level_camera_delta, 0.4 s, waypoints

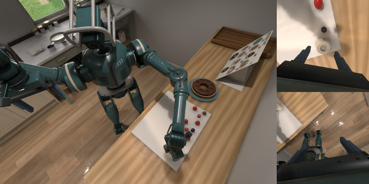R -389 363 252, 0 100 0, -92 0 -40, 110. L 97 745 151, 0 100 0, 28 0 -96, 78. Base. Camera 833, -9 80 60, 99 11 0

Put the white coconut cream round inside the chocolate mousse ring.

L503528496 B500500500
